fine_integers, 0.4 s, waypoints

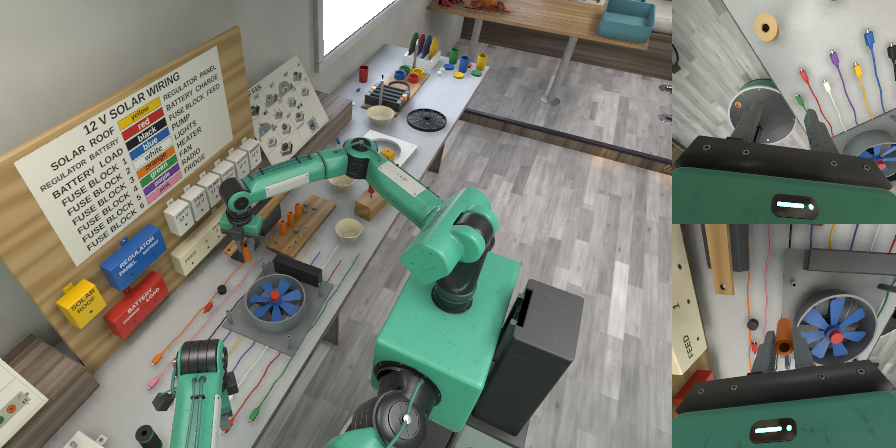R 656 -87 180, 0 -1 -100, -96 -29 0, 21. L 408 336 208, 0 1 -100, 76 -65 -1, 56. Base. Camera 14 584 1160, 33 -63 -70, -88 -47 1
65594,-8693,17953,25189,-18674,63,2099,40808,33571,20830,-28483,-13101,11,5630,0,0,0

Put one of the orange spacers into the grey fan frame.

63174,5780,16332,27183,-15681,-89,1108,40797,33618,20821,-28480,-13100,7,5630,3,-1,3
